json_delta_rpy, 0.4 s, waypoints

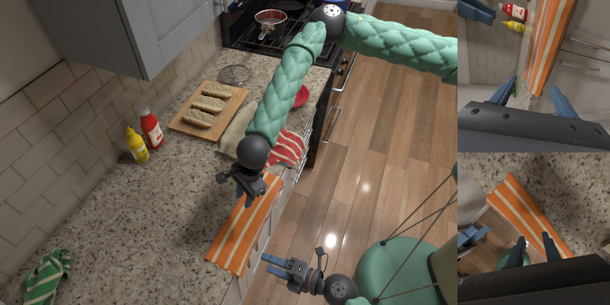R 843 45 575, 16 8 -98, 62 -78 3, 34. L 768 201 466, 89 -39 -23, -21 10 -97, 72. Base. Camera 789 516 1366, 11 -64 -76, -99 -7 -8

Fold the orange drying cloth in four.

{"right": {"position": {"x": 96.7, "y": 104.8, "z": -41.0}, "rotation": {"roll": -2.6, "pitch": 6.4, "yaw": 26.3}}, "left": {"position": {"x": 35.7, "y": 39.7, "z": -22.4}, "rotation": {"roll": -2.8, "pitch": -6.6, "yaw": -0.3}}}
